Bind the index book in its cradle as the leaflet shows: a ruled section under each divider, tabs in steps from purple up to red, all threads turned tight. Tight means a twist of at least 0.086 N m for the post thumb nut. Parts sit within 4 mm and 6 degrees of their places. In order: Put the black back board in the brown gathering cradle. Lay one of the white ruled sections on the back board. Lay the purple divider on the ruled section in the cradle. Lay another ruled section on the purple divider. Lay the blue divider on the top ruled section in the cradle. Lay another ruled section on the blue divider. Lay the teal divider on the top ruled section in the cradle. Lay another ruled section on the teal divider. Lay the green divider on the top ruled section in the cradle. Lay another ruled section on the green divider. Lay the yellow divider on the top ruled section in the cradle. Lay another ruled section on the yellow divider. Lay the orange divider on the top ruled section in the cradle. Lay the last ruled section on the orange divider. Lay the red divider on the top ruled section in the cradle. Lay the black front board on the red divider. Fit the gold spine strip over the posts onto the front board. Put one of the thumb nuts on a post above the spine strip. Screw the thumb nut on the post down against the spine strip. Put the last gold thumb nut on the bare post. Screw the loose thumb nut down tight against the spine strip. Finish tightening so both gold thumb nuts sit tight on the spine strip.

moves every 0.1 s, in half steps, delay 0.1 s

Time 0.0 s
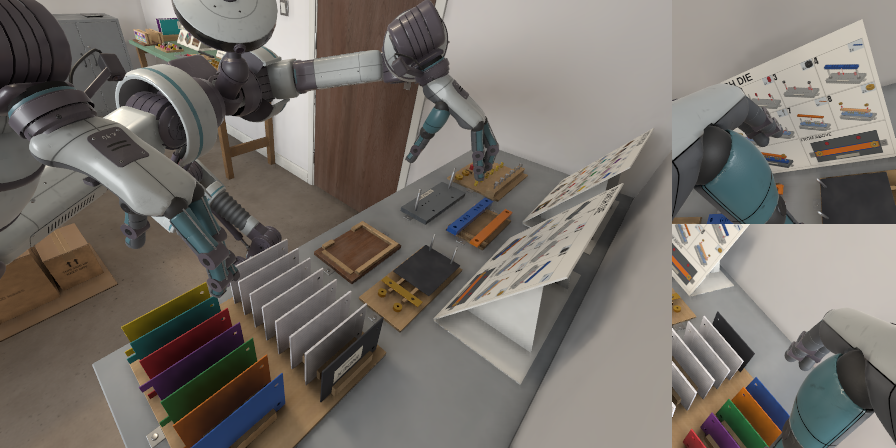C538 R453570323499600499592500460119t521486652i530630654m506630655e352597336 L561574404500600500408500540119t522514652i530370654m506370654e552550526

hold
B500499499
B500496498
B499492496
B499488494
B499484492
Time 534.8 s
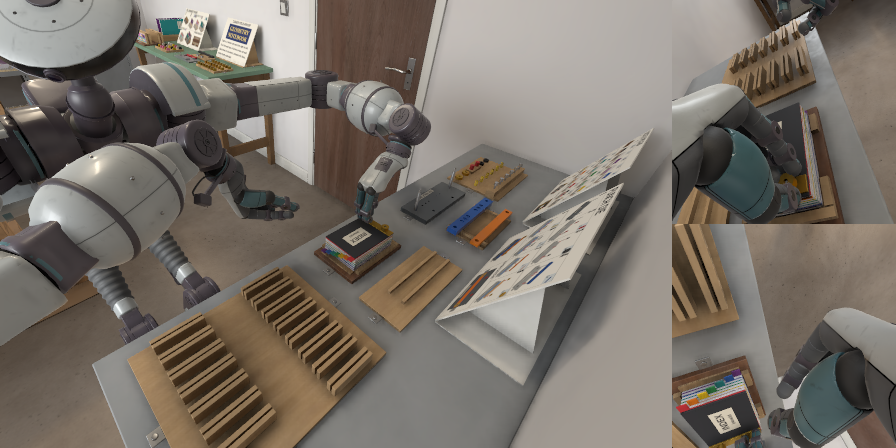C538 R478607404593532520462583541004t521540653i524576655m509555593e397574283 L527626428495600497553505585008t522460653i535432655m509432654e491579544

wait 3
L500500500500504500500
L500500500500526500500
L500500500500548500500
L500500500500556500500e539508451
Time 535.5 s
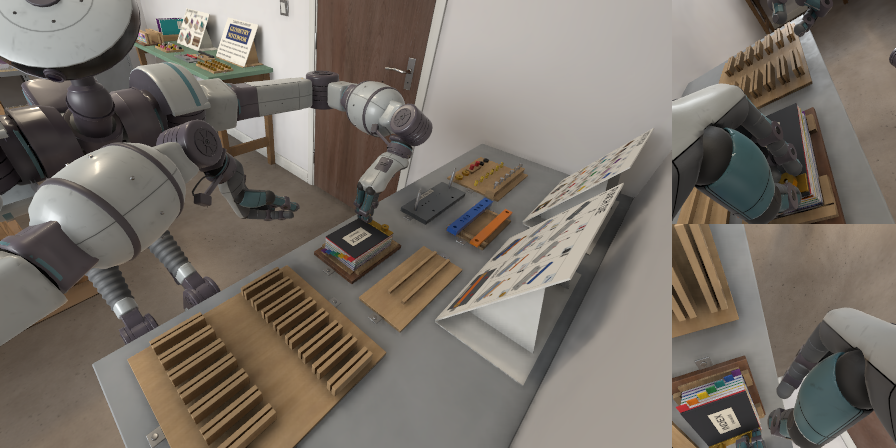C538 R478607404593532520462583541004t521540653i524576655m509555593e397574283 L527626428495600497563505577008t523460653i535432655m509432654e494581540

L497500500501554502500
L497500500503534500500
R498500501
L498498501500502500500
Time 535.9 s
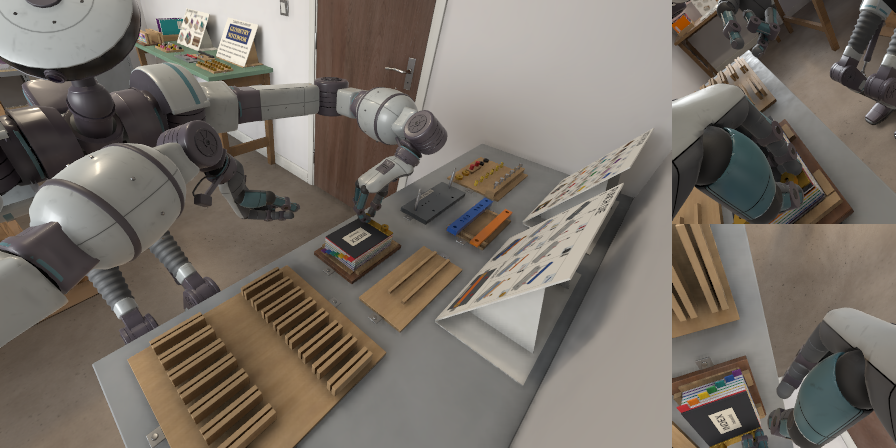C538 R478608404593532520462583541004t521540653i524576655m509555593e397574283 L528626428494600499583506555007t525459653i535431655m509433654e499582533

hold
R500500500 L498500501
hold
hold
L498500501500522500500
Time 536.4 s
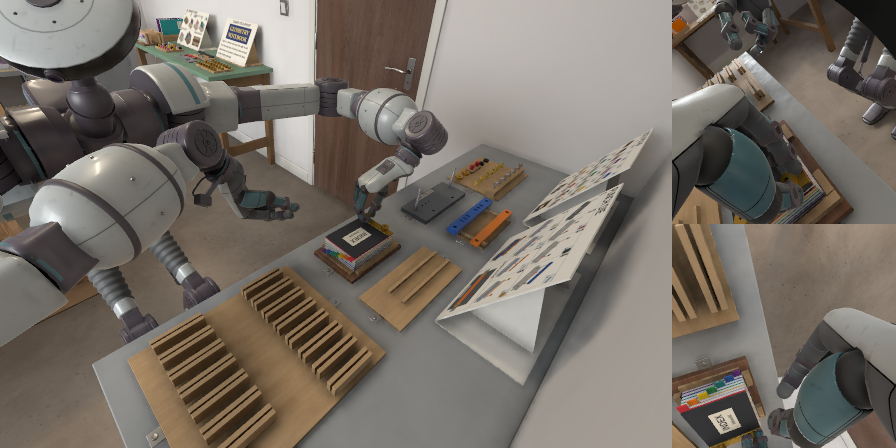C538 R478608404593532520462583541004t521540653i524576655m509555593e397574283 L528626428494600499584506555007t525459653i535431655m509433654e499582533

L498500501500544500500
L498500501503550500500
L498500501503548500500
L500498503502530499500
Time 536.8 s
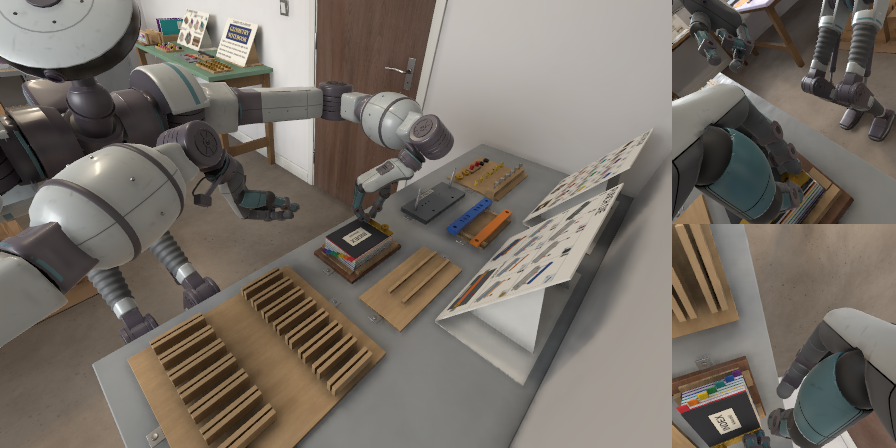C538 R478608404593532520462583541004t521540653i524576655m509555593e397574283 L527626428494600500595506532006t525459653i535431655m509434653e503583527

Lm500503499
L500500503500502500500
hold
hold
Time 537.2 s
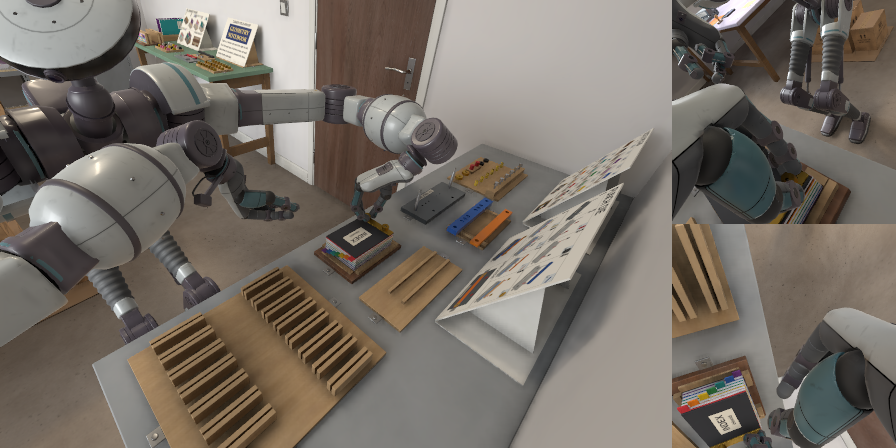C538 R478608404593532520462583541004t521540653i524576655m509555593e397574283 L528626428494600501598505519006t526459653i535431656m509435653e505584523

hold
Lt495482494
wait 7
Lt494482494m500502499
hold
hold
hold
hold
hold
hold
L498500501500522500500t493482494m500501500e508498484
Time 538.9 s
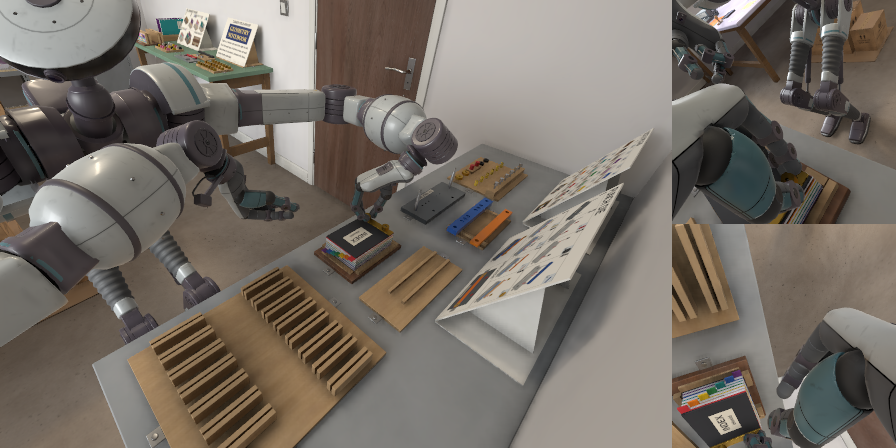C538 R478608404593532520462583541004t521540653i524576655m509555593e397574283 L528626428494600501598505519006t526459653i535431656m509435653e505584523

L498500501500542500500
L497500500503546500500
L497500500503544500500e517488466
L498500501500534500500e511478480
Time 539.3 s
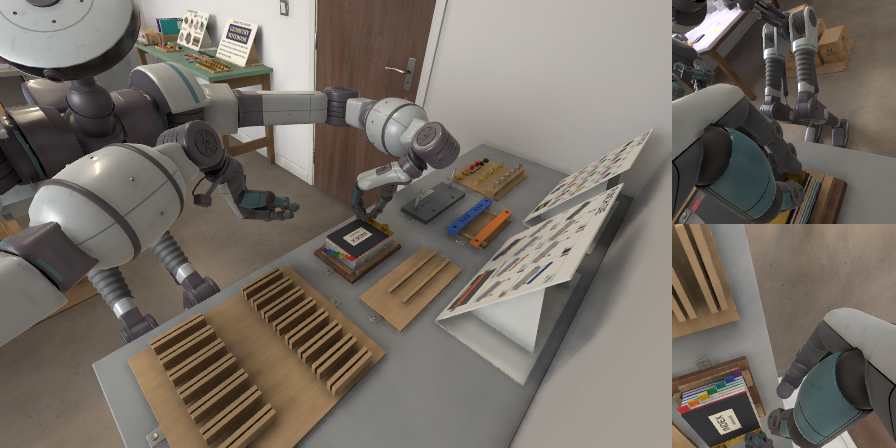C538 R478608404593532520462583541004t521540653i524576655m509555593e397574283 L528626428495600503600506492005t528459653i535431655m508436653e509583516

Lt496483495m500503498
L497500502
L497500502502502499500
hold
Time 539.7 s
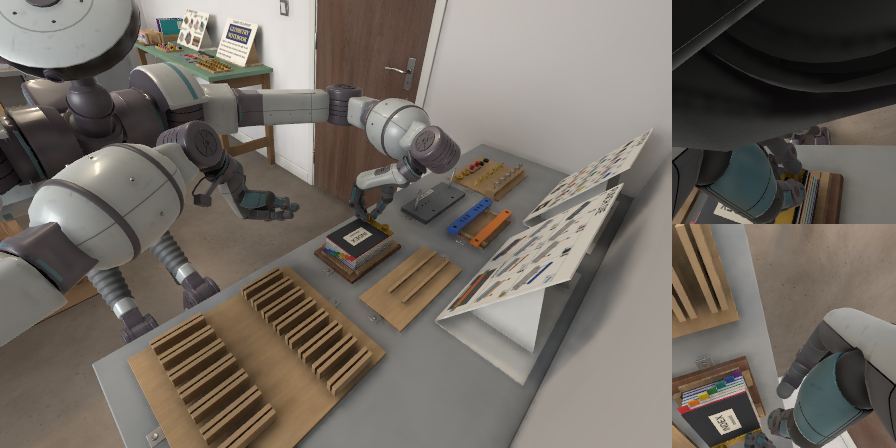C538 R478608404593532520462583541004t521540653i524576655m509555593e397574283 L528626428495600503598505481004t529458653i535431656m508437652e510582515

hold
Lt497491498i498506498m500501500
Lt499500500i500501500m500499500
Lt500501500i500499500
Lm500498500
Lt499500500i500499500
Lt499500500i500499500m500497501
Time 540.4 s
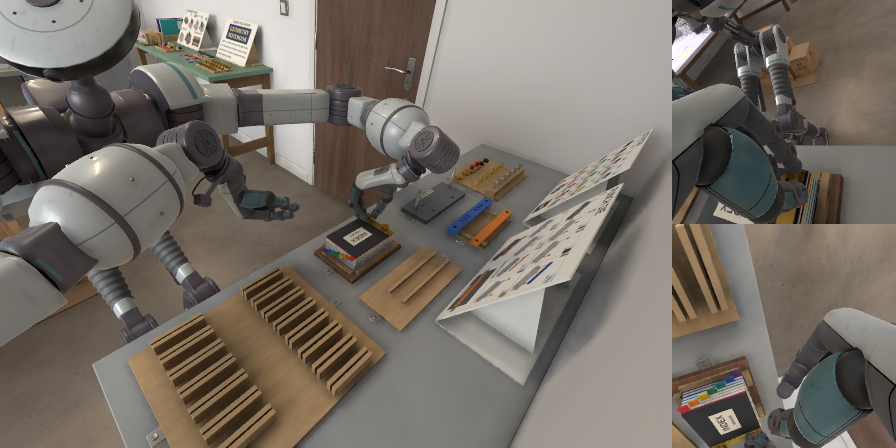C538 R478608404593532520462583541004t521540653i524576655m509555593e397574283 L527626428496600504598505480007t530461654i536429656m508438651e510582515

Lt498504499i500494499m500492501
Lt494508499i500491498m501483502
Lt492509499i498489499m501480503
Lt494504500i498494500m502484503
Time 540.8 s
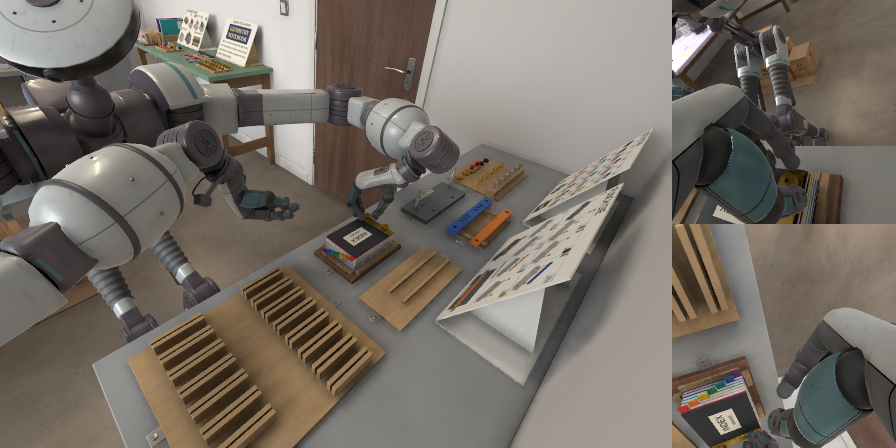C538 R478608404593532520462583541004t521540653i524576655m509555593e397574283 L527626428496600504598505480021t526466653i536423654m508426653e510582515

Lt497499500i498499500m501496501
Lt499496500m500502500
Lt499496500
Lt499497500
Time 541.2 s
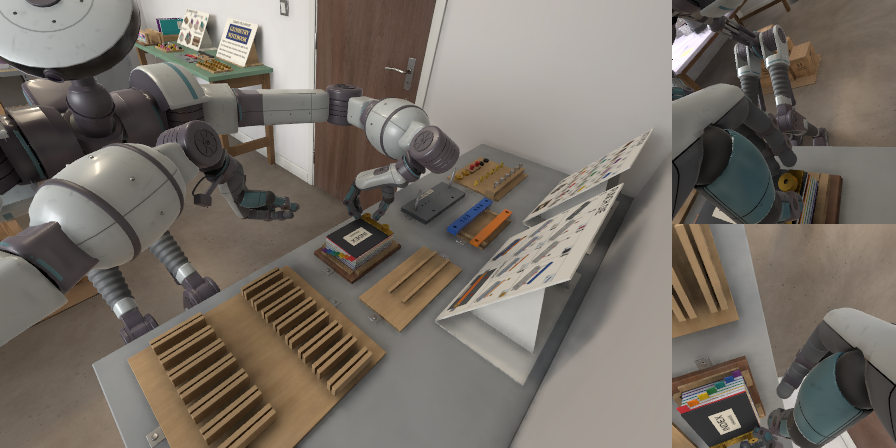C538 R478608404593532520462583541004t521540653i524576655m509555593e397574283 L527626428496600504598505481026t522466653i533420654m509419654e510582515

Lt499498500
hold
Lt500499500
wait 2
Rt500497500i499503499 L500494500t500503500i500497500m500497500e500490500
Rt500493500i499506499 L500484500t500504500e500482503
